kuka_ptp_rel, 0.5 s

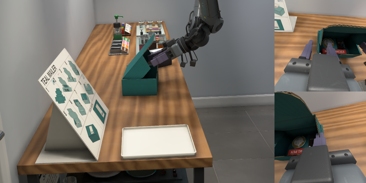R joints -46 2 -35 64 39 48 13, 64 -93 114, 93 12 -34, 13 -99 2, 2. L joints -47 12 -59 72 71 25 28, 6 121 153, 88 3 -48, 1 -100 -5, 50. Torso joints 737. Base. Camera -267 1851 607, 19 -93 -32, -98 -19 -5

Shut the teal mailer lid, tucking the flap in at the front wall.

R: PTP_REL {A1 -0.02, A2 0.11, A3 0.14, A4 -0.12, A5 0.00, A6 0.09, A7 0.13}
R: GRIP(0.0)
L: PTP_REL {A1 0.83, A2 35.27, A3 -10.74, A4 41.51, A5 -15.40, A6 -23.30, A7 -36.07}
L: GRIP(58.0)
SET_torso({t1 0.8})
